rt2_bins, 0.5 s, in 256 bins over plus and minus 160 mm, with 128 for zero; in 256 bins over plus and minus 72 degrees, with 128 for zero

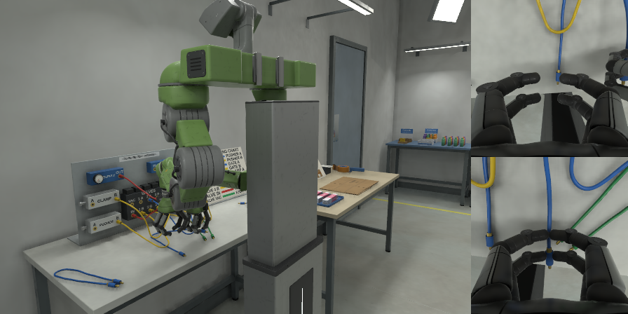R 377 -98 46, 0 1 -100, 20 -98 -1, 0, tips 19 -8 131, 18 8 131, -18 12 129, -18 -13 129. L 360 51 93, 0 0 -100, -11 -99 0, 26, tips 18 21 131, 18 -21 131, -18 -21 131, -18 21 131. Base. Camera -600 779 578, 64 -75 -16, -76 -65 -2

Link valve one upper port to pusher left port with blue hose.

0 140 92 134 128 128 146 254 128 128 128 128 128 128 128 128 128 128 128 128 128 111 103 128 128 128 202 128 128 128 128 128 128 128 128 128 128 128 128 128 128 128
